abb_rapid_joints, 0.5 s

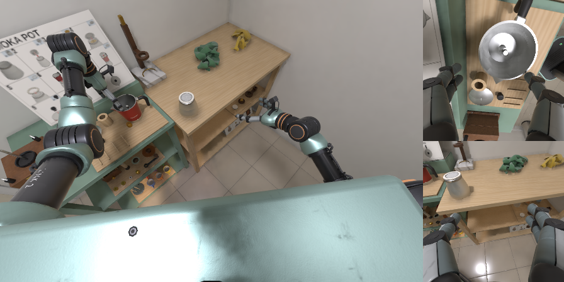R joints -14 33 124 47 -42 75, 521 -229 916, 78 43 -45, 48 -88 0, 118, tips 0 -68 145, 12 67 147, -12 67 147. L joints 53 15 56 9 -110 34, 641 370 917, 0 0 -100, -74 -67 0, 111, tips 0 64 146, 12 -63 147, -12 -64 147. Torso joints 687. Base. Camera 117 -5 1429, 46 -6 -88, -13 -99 0
T_ROB_R: MoveAbsJ [-14.1,33.0,123.5,47.0,-42.3,74.8], vmax, fine, tool0;
T_ROB_R: g_MoveTo 117.6;
T_ROB_R: Set_thumb [0.0,-68.0,145.5];
T_ROB_R: Set_index [11.5,66.7,146.9];
T_ROB_R: Set_middle [-11.5,66.7,146.9];
T_ROB_L: MoveAbsJ [53.1,14.5,56.1,9.3,-109.8,33.5], vmax, fine, tool0;
T_ROB_L: g_MoveTo 110.6;
T_ROB_L: Set_thumb [0.0,64.4,145.6];
T_ROB_L: Set_index [11.5,-63.0,146.8];
T_ROB_L: Set_middle [-11.5,-63.5,147.0];
Set_torso [687.2];
Set_base [0.0,0.0,0.0];

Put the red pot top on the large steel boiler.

T_ROB_R: MoveAbsJ [-14.1,33.1,123.5,47.2,-42.2,74.8], vmax, fine, tool0;
T_ROB_R: g_MoveTo 117.7;
T_ROB_R: Set_thumb [0.0,-67.5,145.5];
T_ROB_R: Set_index [11.5,66.7,147.0];
T_ROB_R: Set_middle [-11.5,66.7,147.0];
T_ROB_L: MoveAbsJ [53.2,14.4,56.1,9.2,-109.9,33.6], vmax, fine, tool0;
T_ROB_L: g_MoveTo 111.1;
T_ROB_L: Set_thumb [0.0,64.9,145.8];
T_ROB_L: Set_index [11.5,-63.4,146.8];
T_ROB_L: Set_middle [-11.5,-63.9,146.9];
Set_base [0.0,-0.7,0.0];
